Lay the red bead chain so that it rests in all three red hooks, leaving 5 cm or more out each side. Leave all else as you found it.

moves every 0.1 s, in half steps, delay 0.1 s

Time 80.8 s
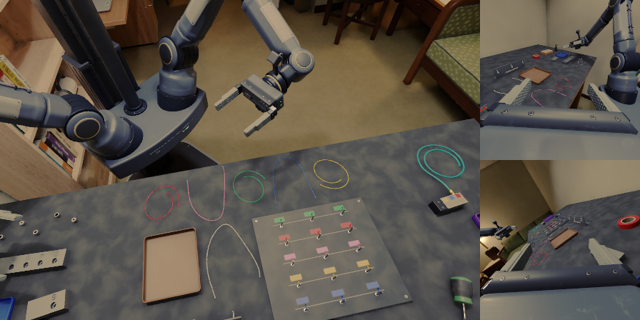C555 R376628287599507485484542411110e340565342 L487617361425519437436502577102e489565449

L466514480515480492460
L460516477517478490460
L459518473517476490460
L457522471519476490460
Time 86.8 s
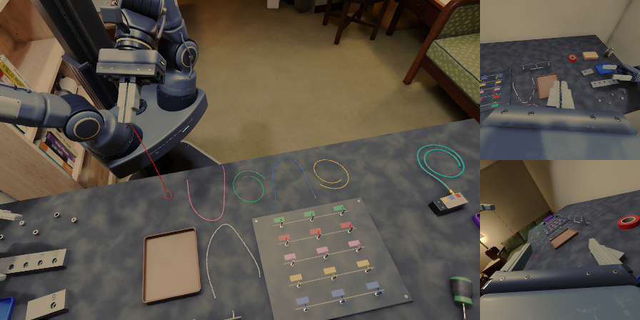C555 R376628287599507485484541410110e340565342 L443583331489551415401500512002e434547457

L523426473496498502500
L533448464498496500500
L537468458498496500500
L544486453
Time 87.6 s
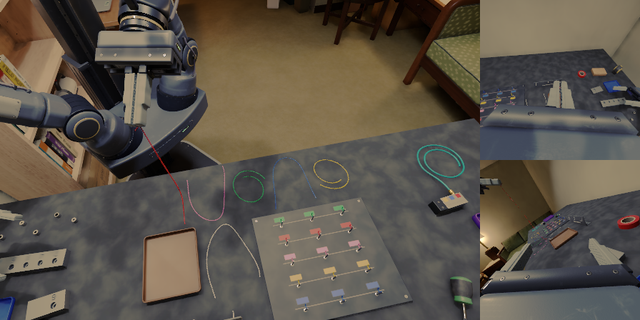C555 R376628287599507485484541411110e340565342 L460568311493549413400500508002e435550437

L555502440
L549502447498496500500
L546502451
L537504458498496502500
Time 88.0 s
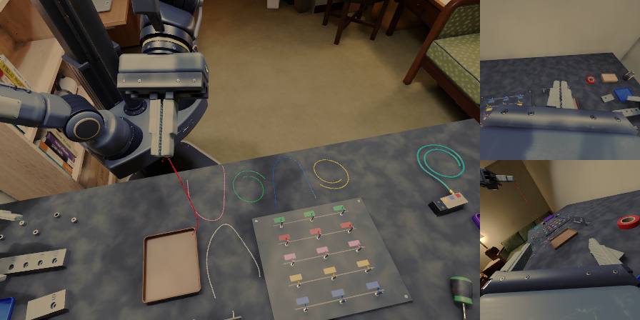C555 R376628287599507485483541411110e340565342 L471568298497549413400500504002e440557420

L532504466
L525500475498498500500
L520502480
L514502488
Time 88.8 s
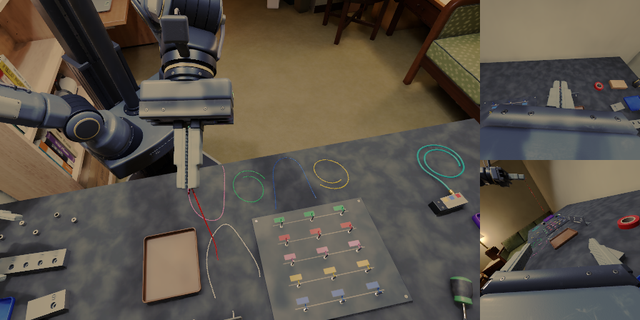C555 R376628287599507485484542411110e340565342 L480570288499549413400500501002e449567406

hold
L500498504
hold
hold
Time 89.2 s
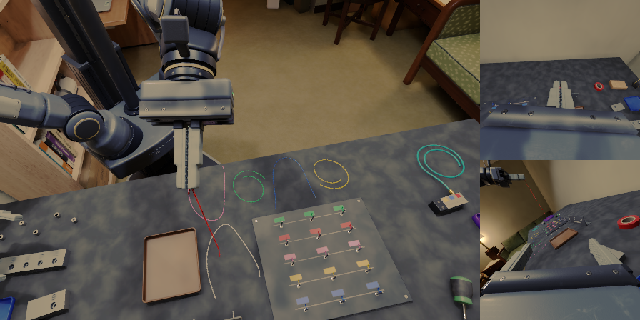C555 R376628287599507485484542411110e340565342 L480570288499548413400500502002e449566407

L499498506
L499496506
L499496506
hold
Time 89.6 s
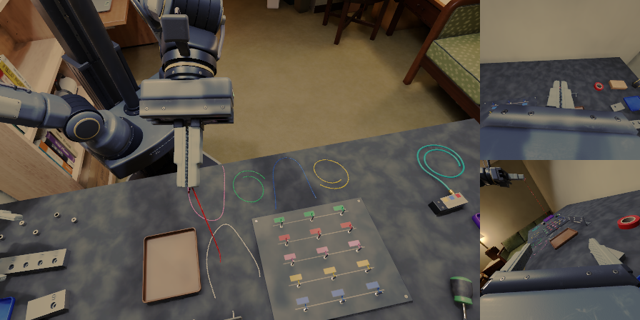C555 R376628287599507485484542411110e340565342 L480570289499548413400500502002e449566407

hold
hold
hold
hold
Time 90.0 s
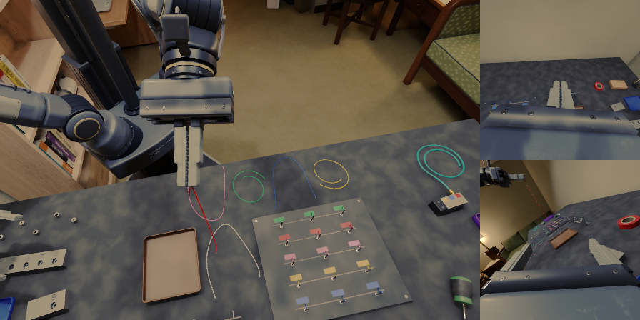C555 R376628287599507485484542411110e340565342 L480570289499549413400500502002e449566407

hold
hold
hold
hold
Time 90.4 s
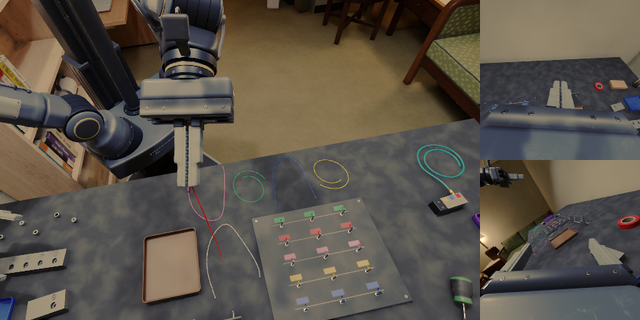C555 R376628287599507485484542411110e340565342 L480570289499549413400500502002e449566407

hold
hold
hold
hold
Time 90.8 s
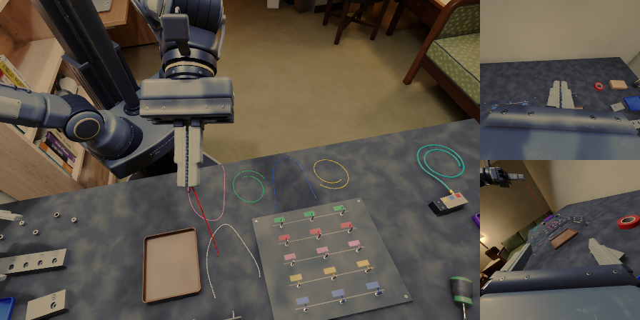C555 R376628287599507485484542411110e340565342 L480570289499549413400500502002e449566407

hold
L508500503
L516504504500498500500
L529510508500494500500
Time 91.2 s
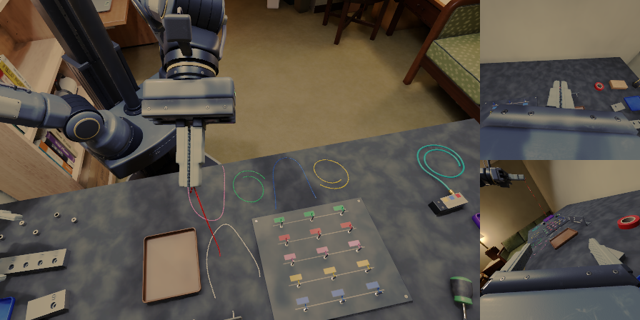C555 R376628287599507485484542411110e340565342 L481570289499549413400500501002e449566407

L541514511500492500500
L549518512500492500500
L553522512502492500500e509506495
L553524514502492500500e509506495
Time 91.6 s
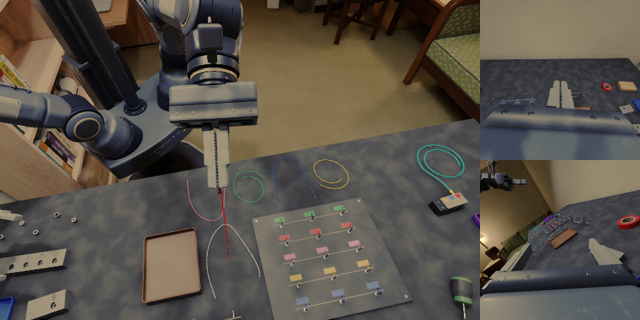C555 R376628287599507485484542411110e340565342 L491574290504549413400500496002e451566407

L549524512500492500500
L547522512500490500500
L547522512500490500500
L541522511500492500500
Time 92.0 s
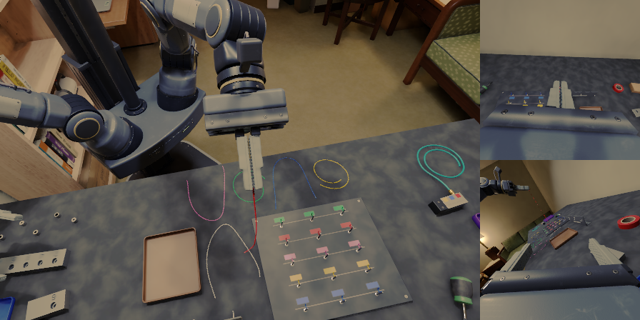C555 R376628287599507485484542411110e340565342 L501580292509550414401500489002e453567407

L539520511500494500500
L537520510500494500500
L535518510500494500500
L533518510500494500500
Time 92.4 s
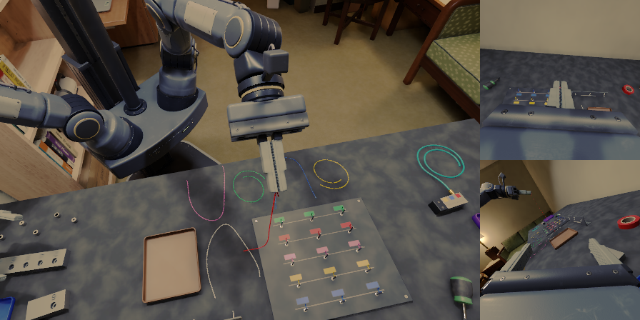C555 R376628287599507485484541411110e340565342 L510585294514550414401500484002e456568407

L531516510500494500500
L529516509500494500500
L529516508500494500500
L529518508498494500500
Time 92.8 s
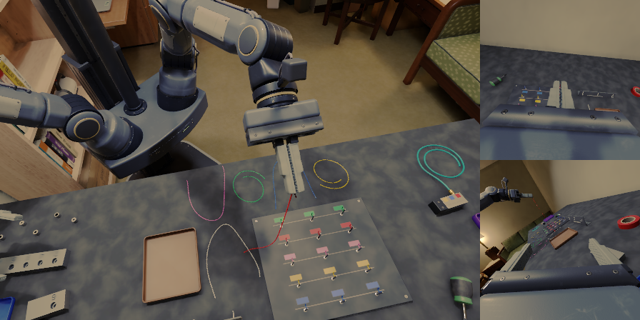C555 R376628287599507485484541411110e340565342 L517588295517550415402500480002e459569407

L529518509498494500500
L527514509500494498500
L527516507500494500500
L529516508500494500500
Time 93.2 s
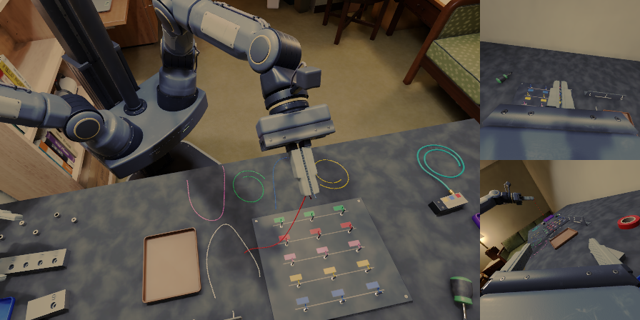C555 R376628287599507485484541411110e340565342 L523593296522550416403500475002e461570406

L531516510500494500500
L529516509500496500500
L527516509500496500500
L529518509500494500500
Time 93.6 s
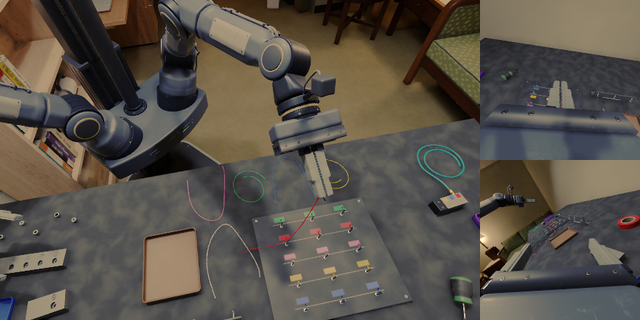C555 R376628287599507485484542411110e340565342 L530597298524550417404500472002e463572405

L529518508500494500500
L531518508500494500500
L535520510500494500500
L539522511500492500500
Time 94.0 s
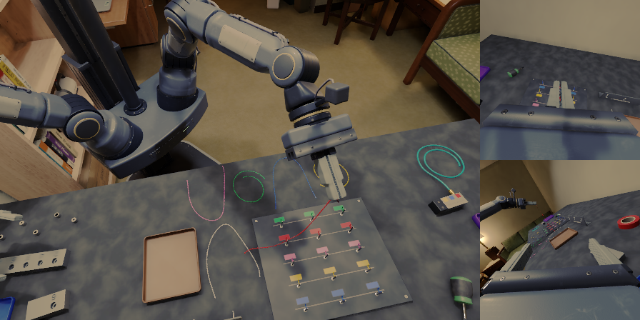C555 R376628287599507485484542411110e340565342 L537601299528550418405500467002e466574404

L545526511500492500500
L547530512500492500500
L551532514500490500500
L551536512500490500500
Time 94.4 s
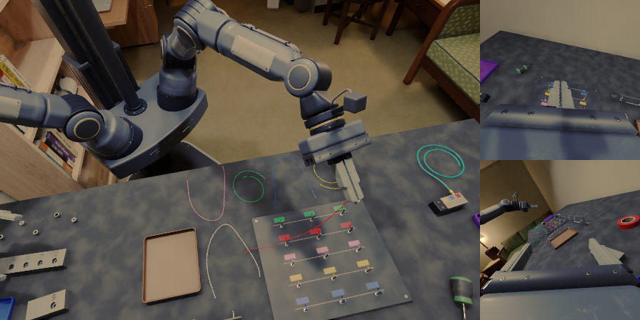C555 R376628287599507485484542411110e340565342 L547608301533550420408500462002e471578403

L553540512500490500500
L551540512500490500500
L551542514502490500500
L547548512502490500500
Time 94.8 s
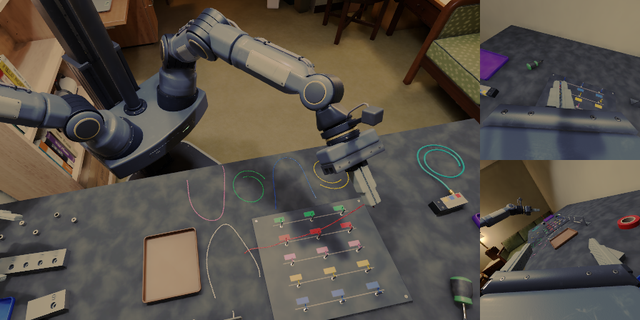C555 R376628287599507485484542411110e340565342 L559617303539551423411500455002e477585401

L547552512502490500500
L545554511502492502500
L541556511502492502500
L537560510502490502500
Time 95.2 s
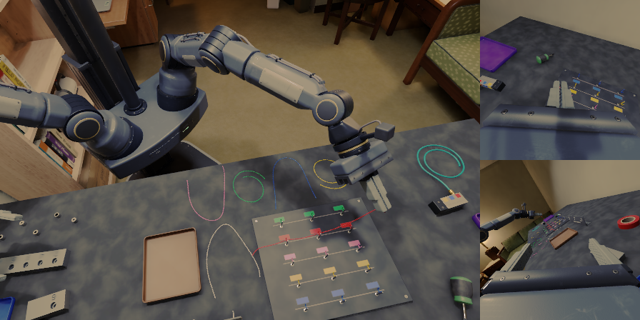C555 R376628287599507485484542411110e340565342 L569629305543553427414500449002e483594399

L535562510504490500500
L533566510504492500500
L525568507504492502500
L517564506504492504500
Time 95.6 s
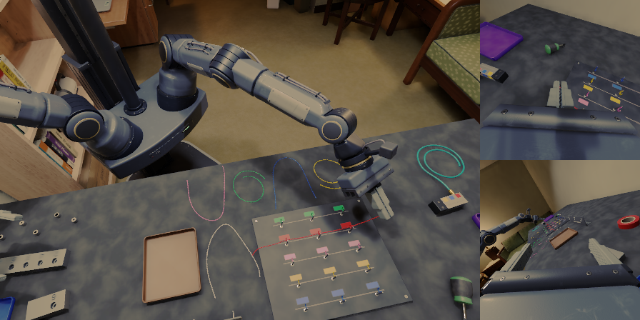C555 R376628287599507485484542411110e340565342 L576643307547556432418500443002e488604397

L508552503504494502500
L502540504
L500524504502498500500
L500510502
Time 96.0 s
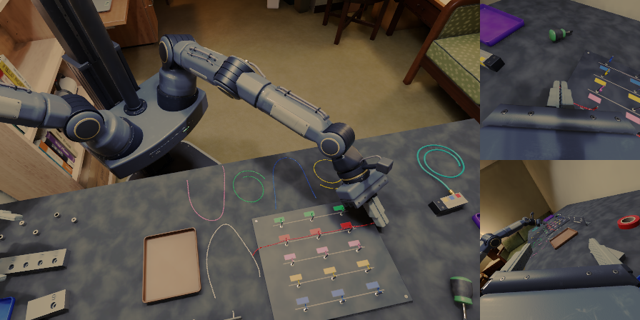C555 R376628287599507485484542411110e340565342 L578654307549558435420500440002e490613396

hold
hold
hold
L500498504500500500514
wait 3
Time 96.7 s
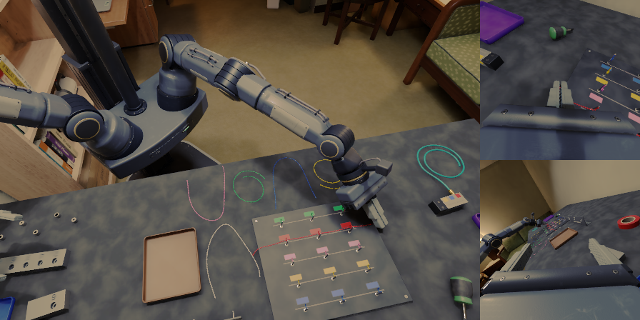C555 R376628287599507485484542411110e340565342 L578655307549559436420501440002e490614396

hold
hold
L498490504500500500540
L498478504500500500540
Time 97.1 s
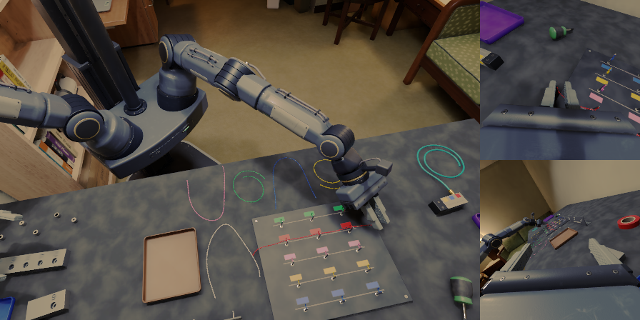C555 R376628287599507485484542411110e340565342 L578655307549559436420501440016e490614396

L495458509498500500530
L490436517
L479420528498500500500e463420504
L469416543
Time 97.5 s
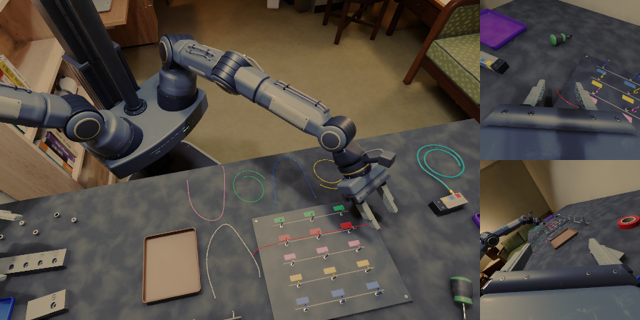C555 R376628287599507485484542411110e340565342 L577647308549558435420500440056e488607397

L466424548498500498500
L466442546496500498500
L473460539
L481474526
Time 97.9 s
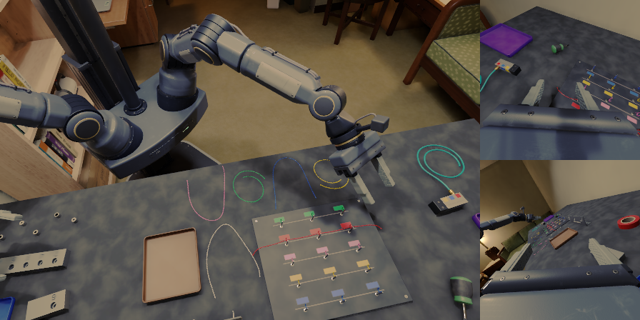C555 R376628287599507485484541411110e340565342 L570631317550556434420500440060e478585401

L490486517
hold
hold
L500498502
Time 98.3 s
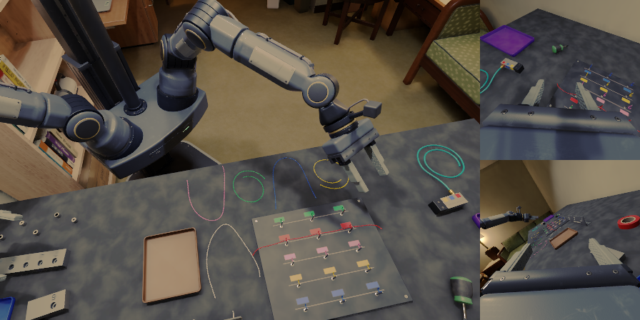C555 R376628287599507485484542411110e340565342 L567628321550556434420500440060e475580404

hold
hold
hold
hold
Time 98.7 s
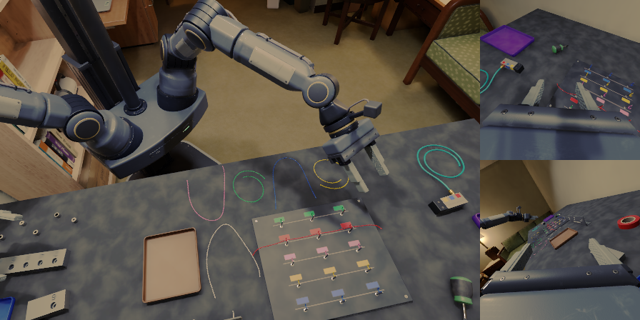C555 R376628287599507485484542411110e340565342 L567627321550556434420500440060e475580404

hold
hold
hold
hold
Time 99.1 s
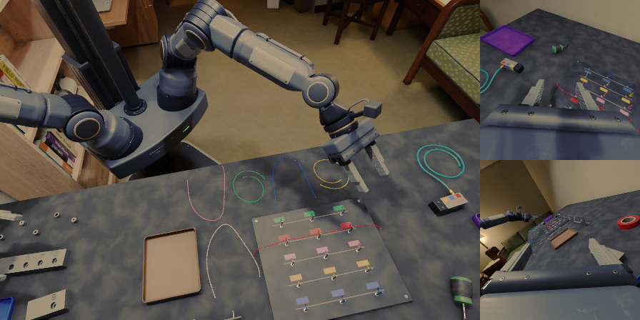C555 R376628287599507485484542411110e340565342 L567627321550556434420500440060e475580404

done
